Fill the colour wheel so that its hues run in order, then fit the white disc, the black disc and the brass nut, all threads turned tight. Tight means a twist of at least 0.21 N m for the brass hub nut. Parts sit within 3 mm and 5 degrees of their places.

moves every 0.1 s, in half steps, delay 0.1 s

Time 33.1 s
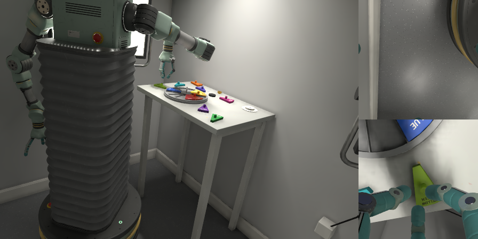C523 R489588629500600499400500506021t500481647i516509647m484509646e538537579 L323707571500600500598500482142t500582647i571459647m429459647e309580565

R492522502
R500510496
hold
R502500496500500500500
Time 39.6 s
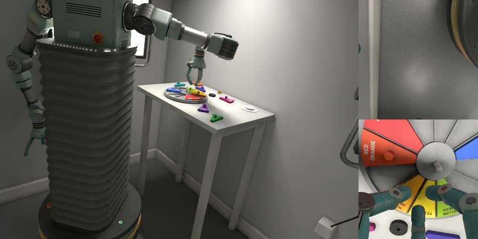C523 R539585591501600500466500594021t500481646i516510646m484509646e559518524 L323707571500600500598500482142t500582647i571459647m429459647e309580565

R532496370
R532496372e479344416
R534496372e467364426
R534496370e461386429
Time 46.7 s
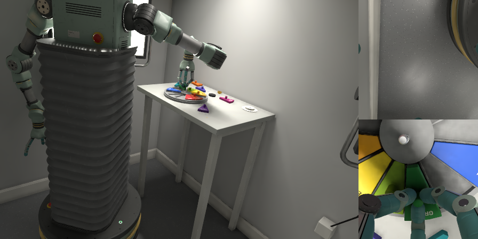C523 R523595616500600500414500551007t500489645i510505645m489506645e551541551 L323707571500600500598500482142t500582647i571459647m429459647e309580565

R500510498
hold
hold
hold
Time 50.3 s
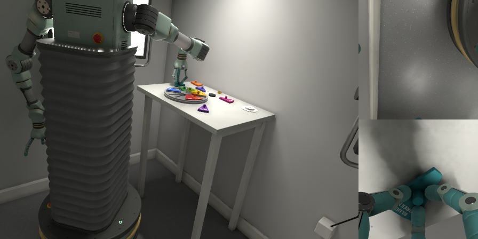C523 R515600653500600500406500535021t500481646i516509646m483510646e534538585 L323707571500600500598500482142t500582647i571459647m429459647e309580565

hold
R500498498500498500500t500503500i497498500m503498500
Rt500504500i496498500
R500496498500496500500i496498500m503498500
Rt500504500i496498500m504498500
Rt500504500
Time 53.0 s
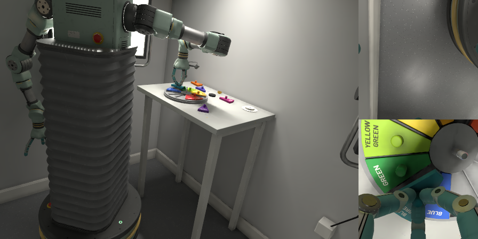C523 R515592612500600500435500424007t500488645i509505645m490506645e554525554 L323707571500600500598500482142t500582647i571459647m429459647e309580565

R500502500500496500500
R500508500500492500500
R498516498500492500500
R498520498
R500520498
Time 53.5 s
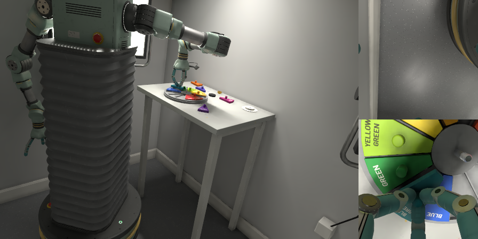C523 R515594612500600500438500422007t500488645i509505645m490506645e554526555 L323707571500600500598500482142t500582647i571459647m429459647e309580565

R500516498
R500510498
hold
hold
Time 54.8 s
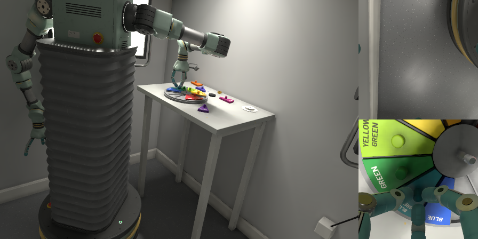C523 R516593613500600500438500421014t500484645i512507645m487508645e554525555 L323707571500600500598500482142t500582647i571459647m429459647e309580565

R567466551i504502501m498501501
R583480565t500498501m497501501
R593490571t500498501m498501501
R597494573
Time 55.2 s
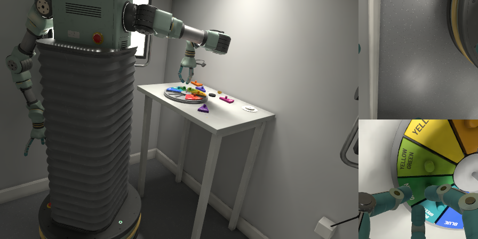C523 R531589625500600500438500422020t500482646i516509646m484509646e554523558 L323707571500600500598500482142t500582647i571459647m429459647e309580565

R597496573
R593498573
R587500567
R577504559
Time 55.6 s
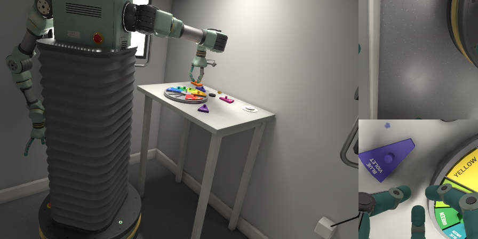C523 R546589636500600499438499421021t500481647i516509646m484509646e550522566 L323707571500600500598500482142t500582647i571459647m429459647e309580565

R555510541
R532514524
R512512508
hold
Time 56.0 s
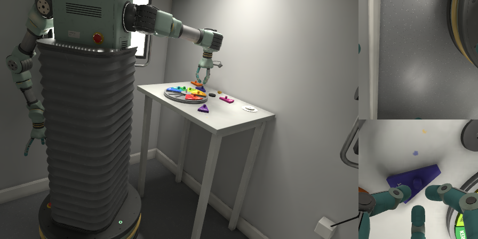C523 R554591642500600500438500422021t500481647i516509646m484509646e547523572 L323707571500600500598500482142t500582647i571459647m429459647e309580565

hold
hold
R500504496
R500512496
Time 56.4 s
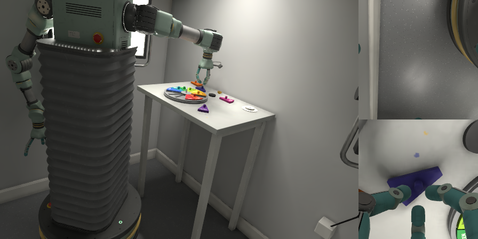C523 R554592642500600500438500421021t500481647i516509646m484509646e547523572 L323707571500600500598500482142t500582647i571459647m429459647e309580565

R500526496
R498534498502500500500
R498534498
R500526498
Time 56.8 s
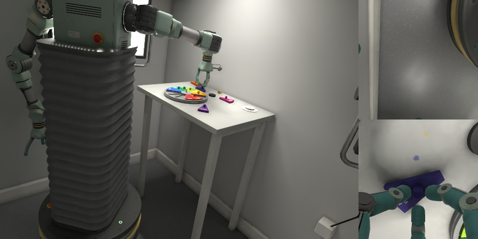C523 R554597642500600500438500421021t500481647i516509646m484509646e546526572 L323707571500600500598500482142t500582647i571459647m429459647e309580565

R500512498
hold
hold
hold
R498496498500498500500t500505500i497498500m504498500
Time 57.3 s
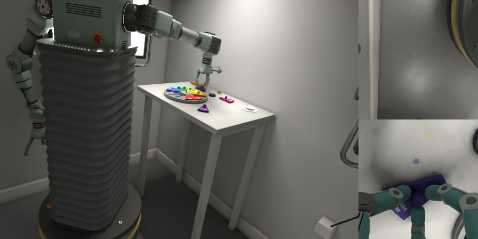C523 R554599642500600501438501422021t500481647i516509646m484509646e546527573 L323707571500600500598500482142t500582647i571459647m429459647e309580565

hold
R498498498500496500500t500505500i496498500m504498500
R498498498500496500500t500504500i496498500m504498500
R500496498t500501500i499500500m501500500
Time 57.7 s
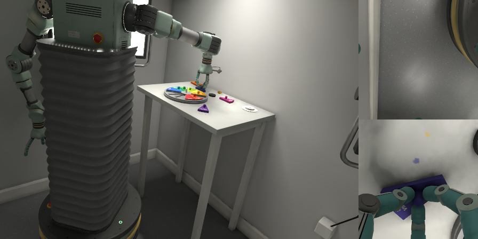C523 R554599642500600500440501420012t500487647i513507646m488507647e546527573 L323707571500600500598500482142t500582647i571459647m429459647e309580565

R500492498t500506497i494496496m507496496
R500484498t500511494i487492492m514492491
R498470498t500514493i483490490m517490489
R498442496t500513493i484491490m517490489
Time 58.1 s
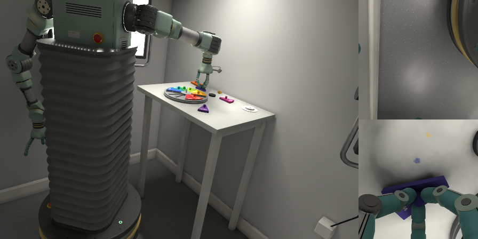C523 R554597642500600500440501420007t500489646i511506645m490506645e546526572 L323707571500600500598500482142t500582647i571459647m429459647e309580565

R492418492t500514493i483491490m517489489
R476408472i484491490m517490489
R451420449t500513493
R433448425500488500500m516490490
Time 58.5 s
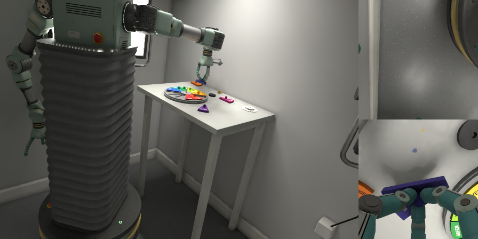C523 R550584638501600501440501420007t500489646i510506645m490506645e550519567 L323707571500600500598500482142t500582647i571459647m429459647e309580565

R419474415500474500500t500512493i485492491
R417492411500450500500
R417498413498434502500i486492491m515491490
R419500413498422502500
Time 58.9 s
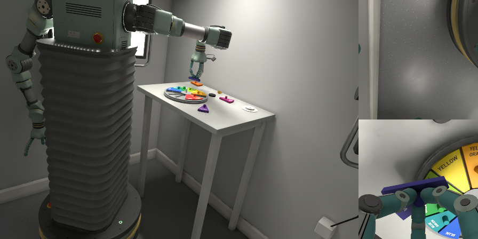C523 R536581624501600501461501408007t500489646i510506645m490506645e555517555 L323707571500600500598500482142t500582647i571459647m429459647e309580565

R417498415498418502500
R417498415500418500500
R419498415500418500500
R421500415498418500500
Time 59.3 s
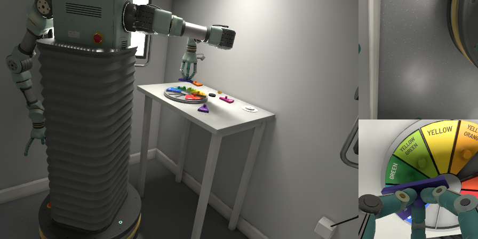C523 R522581609501600501511501401007t500489646i510506645m490506645e557516548 L323707571500600500598500482142t500582647i571459647m429459647e309580565

R423508417498418502500
R435530431498424502500
R451550449500436502500
R472554470500456500500
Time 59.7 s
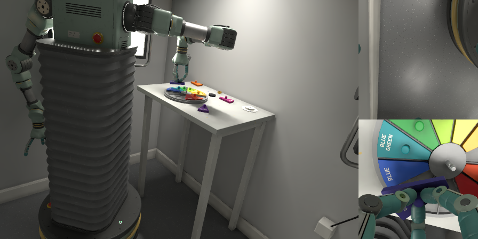C523 R510585596500600501555501416007t500489646i510506645m490506645e558517545 L323707571500600500598500482142t500582647i571459647m429459647e309580565

R486542486500476500500
R496524496
hold
hold
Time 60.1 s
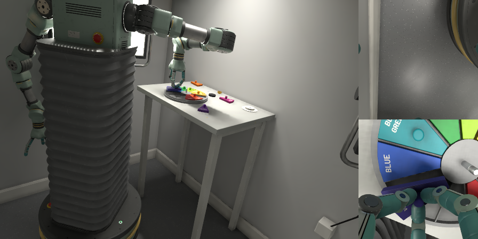C523 R508591595500600500563501423007t500489646i510506645m490506645e557520546 L323707571500600500598500482142t500582647i571459647m429459647e309580565

hold
R498502500500496500500
R498508502500494500500
R498516502500494500500
R498520500
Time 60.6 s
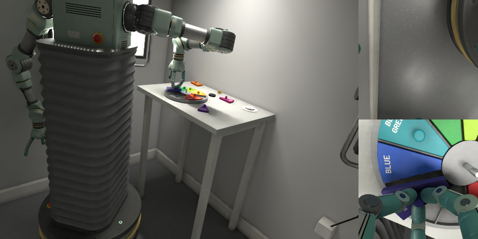C523 R508593595500600500565501424007t500489646i510506645m490506645e557520547 L323707571500600500598500482142t500582647i571459647m429459647e309580565

R498520498
R500516498
R500508498i485492491m516490490
hold
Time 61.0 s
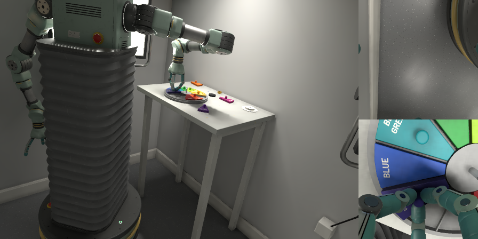C523 R508596595500600500565500424007t500489646i510506645m490506645e557522547 L323707571500600500598500482142t500582647i571459647m429459647e309580565

hold
hold
Rt500506497i492496496m508495496
R500496498t500499500i499500500m501500500
R500494498t500499500i501501500m499501500
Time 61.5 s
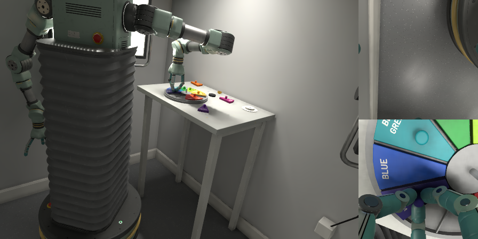C523 R508596595500600500565501424008t500489646i511506645m489506646e557522547 L323707571500600500598500482142t500582647i571459647m429459647e309580565

R500492498t500498500i502501500m498501500
R500482498t500497499i503502499m497502499
R502474494t500497500
R518462480500506500500i502501500
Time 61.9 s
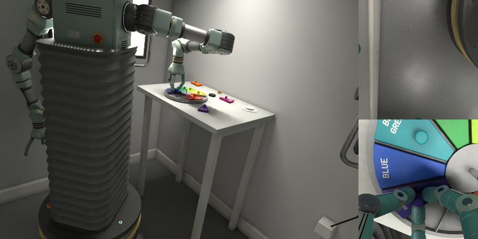C523 R508595595500600500566501424014t500486646i513508645m487508646e557521546 L323707571500600500598500482142t500582647i571459647m429459647e309580565

R535460458500512500500t500497501m498501501
R559468435500518500500i502501501
R573482419500522500500t500497500m498501501
R581492411500524500500t500498500i502501501
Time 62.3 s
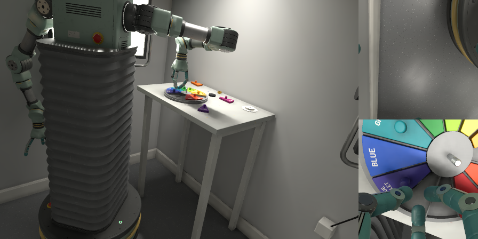C523 R517589586500600501558501419019t500482646i515509646m485509646e560515532 L323707571500600500598500482142t500582647i571459647m429459647e309580565

R583496409500524500500
R583498411500524500500
R583498411498524500500
R581498411498526500500
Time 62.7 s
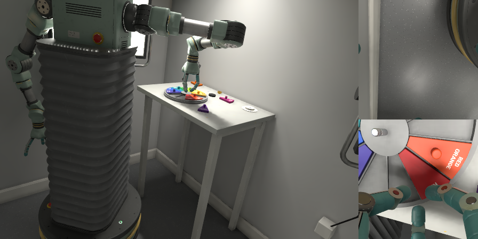C523 R530589572499600501547501412022t500481646i516509646m484510646e558506509 L323707571500600500598500482142t500582647i571459647m429459647e309580565

R581498413500526498500e471460398
R575502417500524498500
R567504427500520500500
R545512447500514500500
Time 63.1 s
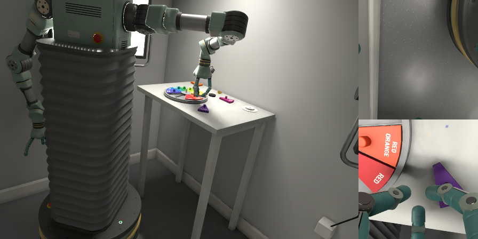C523 R544589557500600500533500406022t500481646i516509646m484510646e553499493 L323707571500600500598500482142t500582647i571459647m429459647e309580565

R526516470500510500500
R510512488
hold
hold
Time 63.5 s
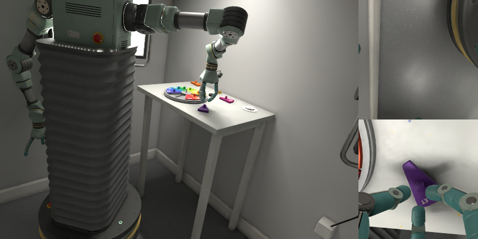C523 R549592552500600500528500404022t500481646i516509646m484510646e552498490 L323707571500600500598500482142t500582647i571459647m429459647e309580565

hold
R496504496
R496512496
R496526496
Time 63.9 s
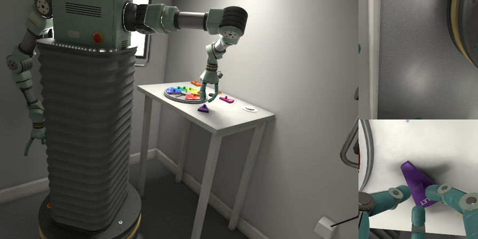C523 R549593552500600500528500404022t500481646i516509646m484510646e552499491 L323707571500600500598500482142t500582647i571459647m429459647e309580565

R498534498500500498500
R498532498
R498524498
hold
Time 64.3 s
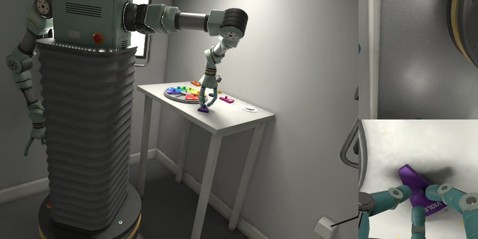C523 R549599552500600500528500404022t500481646i516509646m484510646e553500493 L323707571500600500598500482142t500582647i571459647m429459647e309580565

hold
hold
R500498498500502500500t500503500i497498500m503498500
Rt500504500i496498500m504498500
R498498498500504500500t500504500m504498500
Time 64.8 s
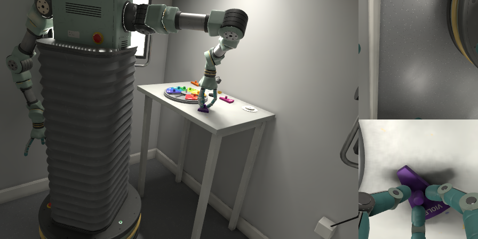C523 R549599551500600500527500404017t500483646i515508646m485509646e553500494 L323707571500600500598500482142t500582647i571459647m429459647e309580565

Rt500504500i496498500m504497500
R498496498t500501500i499499500m501499500
R500492498t500506497i492495495m508495495
R500482498t500514493i483490489m517490489
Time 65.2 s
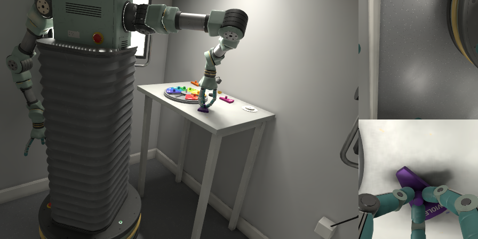C523 R549599551500600500526500403010t500486646i512507646m489507646e553500494 L323707571500600500598500482142t500582647i571459647m429459647e309580565

R496468500500504500500t500518490i477487484m523487484
R486442510500514500500t500518490i477487484m523487484e492498482
R470422524500524500500
R445432549500536500500i478487485m521487485
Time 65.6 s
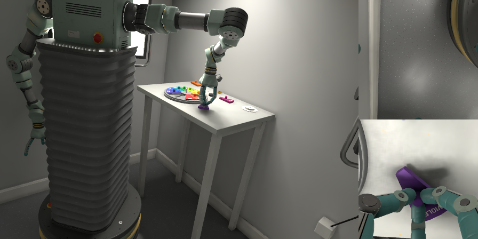C523 R548593553500600500521500402006t500488645i510506645m491506645e552500491 L323707571500600500598500482142t500582647i571459647m429459647e309580565

R421456571500542500500i479487485m521488485
R405482587500546500500
R401492593500546500500t500517490i480488486m520488486
R399496593500546500500
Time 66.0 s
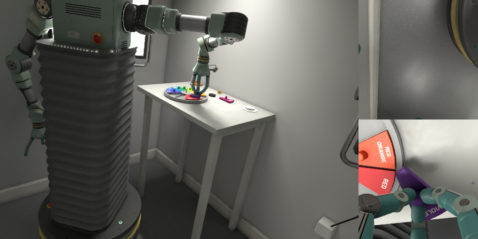C523 R535586565501600500496500400006t500488645i510506645m491505645e557505505 L323707571500600500598500482142t500582647i571459647m429459647e309580565

R401500591500546500500
R405508585500544500500
R417516575500540500500e498542636
R443526551500528502500t500516491i481488487m519489487e491530598
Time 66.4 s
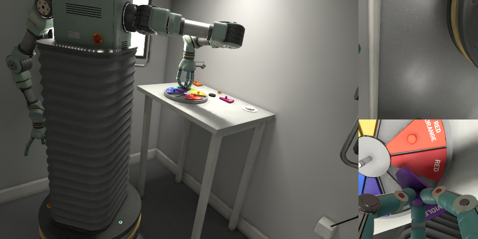C523 R518587581501600499469500405006t500488645i510506645m491505645e560514531 L323707571500600500598500482142t500582647i571459647m429459647e309580565

R470528526
R490522506
R498510498502502500500
hold
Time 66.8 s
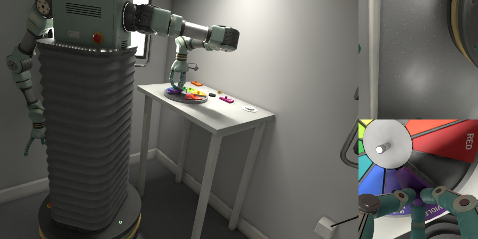C523 R512591587500600499461500408007t500488645i510506645m491505645e559517537 L323707571500600500598500482142t500582647i571459647m429459647e309580565

hold
hold
R498502500500502500500
R498508498
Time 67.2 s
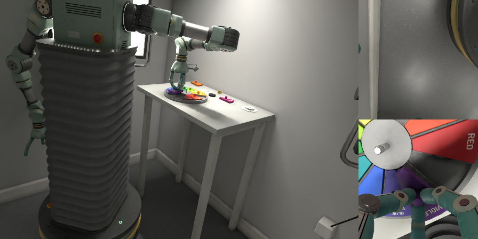C523 R512591587500600500460500408007t500488645i510506645m491505645e559517537 L323707571500600500598500482142t500582647i571459647m429459647e309580565

R496516498500502500500
R498522498
R498522498
R500518498
